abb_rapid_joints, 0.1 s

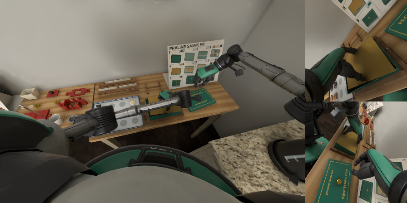R joints 70 37 -79 54 115 -79 -91, 531 -208 152, 0 -1 -100, -18 98 -1, 4, tips 15 34 125, 16 61 126, 6 44 74, -10 40 66, -21 39 59. L joints 39 4 -71 86 -2 -106 78, 419 -16 81, -7 24 -97, -94 -35 -2, 96, tips 18 -2 127, 32 -113 121, 15 -114 126, -10 -40 66, -22 -39 60. Torso joints 422. Base. Head 8 56. Camera 70 11 610, 56 8 -83, 14 -99 0
T_ROB_R: MoveAbsJ [70.5,36.7,-78.6,54.0,114.8,-78.5,-90.6], vmax, fine, tool0;
T_ROB_R: g_MoveTo 3.9;
T_ROB_R: Set_thumb [14.9,33.6,124.7];
T_ROB_R: Set_index [16.1,61.2,125.7];
T_ROB_R: Set_middle [6.5,43.7,74.5];
T_ROB_R: Set_ring [-9.7,40.3,65.7];
T_ROB_R: Set_little [-21.2,39.3,59.2];
T_ROB_L: MoveAbsJ [38.5,4.2,-70.6,85.7,-2.3,-105.8,77.6], vmax, fine, tool0;
T_ROB_L: g_MoveTo 96.0;
T_ROB_L: Set_thumb [18.1,-1.6,126.6];
T_ROB_L: Set_index [32.4,-113.0,120.9];
T_ROB_L: Set_middle [15.3,-113.5,125.6];
T_ROB_L: Set_ring [-9.8,-40.2,66.0];
T_ROB_L: Set_little [-21.6,-39.3,59.6];
Set_torso [422.4];
Set_base [0.0,0.0,0.0];
Set_head [7.9,55.6];

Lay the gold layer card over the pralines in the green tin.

T_ROB_R: MoveAbsJ [70.5,36.4,-78.6,53.3,114.9,-78.7,-90.9], vmax, fine, tool0;
T_ROB_R: g_MoveTo 4.1;
T_ROB_R: Set_index [16.0,61.3,125.7];
T_ROB_R: Set_middle [5.7,43.5,73.9];
T_ROB_R: Set_ring [-9.8,40.5,65.7];
T_ROB_R: Set_little [-20.9,39.2,59.2];
T_ROB_L: MoveAbsJ [38.4,4.1,-71.0,85.2,-2.6,-105.4,77.9], vmax, fine, tool0;
T_ROB_L: Set_thumb [27.7,20.3,118.9];
T_ROB_L: Set_index [30.7,-122.7,115.7];
T_ROB_L: Set_middle [19.6,-129.7,117.9];
T_ROB_L: Set_ring [-10.6,-40.3,66.1];
T_ROB_L: Set_little [-21.2,-39.2,58.9];
